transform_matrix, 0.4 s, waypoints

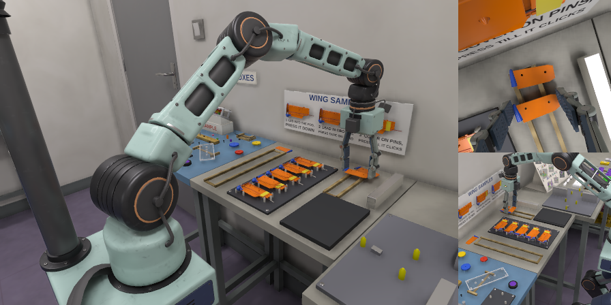R 666 -79 29, 8 -1 -100, -10 -99 0, 72. Base. Camera -116 -423 423, 59 71 -38, 75 -66 -7
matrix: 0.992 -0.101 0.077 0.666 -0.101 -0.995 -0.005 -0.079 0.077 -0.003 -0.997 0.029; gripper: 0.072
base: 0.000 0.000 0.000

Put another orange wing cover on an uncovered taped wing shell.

matrix: 0.992 -0.100 0.077 0.634 -0.100 -0.995 -0.006 -0.012 0.077 -0.002 -0.997 0.051; gripper: 0.069
